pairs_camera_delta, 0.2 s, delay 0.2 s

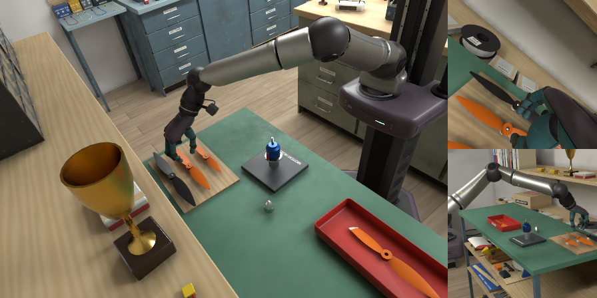R -121 16 956, 16 73 66, -82 47 -33, 32, tips 15 23 124, 24 70 126, 7 70 126, -10 40 66, -21 39 59. Camera 711, -15 -73 -67

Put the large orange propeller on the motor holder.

position x=+1 y=+1 z=-1 rotation rx=+0.0 ry=-0.1 rz=+0.0 grip=+1 thumb thumb_x=+0 thumb_y=+0 thumb_z=+0 index index_x=+0 index_y=+0 index_z=+0 middle middle_x=+0 middle_y=+1 middle_z=+0 ring ring_x=+0 ring_y=+0 ring_z=+0 little little_x=+0 little_y=+0 little_z=+0
